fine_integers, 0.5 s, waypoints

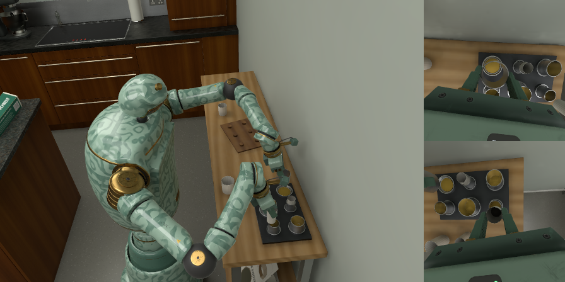R 527 -152 137, 34 13 -93, 35 -94 0, 32. L 582 49 114, 35 1 -94, 0 -100 -1, 54. Base. Camera 453 -898 1028, -12 78 -62, 99 10 -6
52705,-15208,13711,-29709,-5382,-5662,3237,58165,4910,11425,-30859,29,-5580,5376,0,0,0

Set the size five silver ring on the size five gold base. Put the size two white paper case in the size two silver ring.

53949,-14626,11488,-29711,-5378,-5664,3002,59223,5121,7110,-30857,29,-5579,4380,-1,1,0
